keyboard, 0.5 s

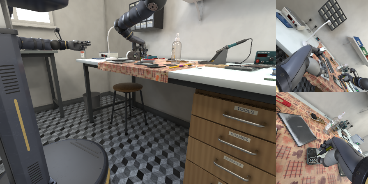R 14 39 960, 14 99 7, 93 -15 32, 22, tips 15 29 124, 24 66 126, 6 66 125, -10 41 62, -21 39 56. L -383 -48 1110, 97 0 -24, -24 0 -97, 35, tips 15 -22 124, 24 -72 125, 6 -72 125, -10 -40 66, -22 -39 59. Base. Camera 856, 0 29 96, 100 0 0

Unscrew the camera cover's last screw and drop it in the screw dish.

R> d1 f2 e15 middle 0 -1 0 ring 0 -1 3 little -1 1 3 L> x1
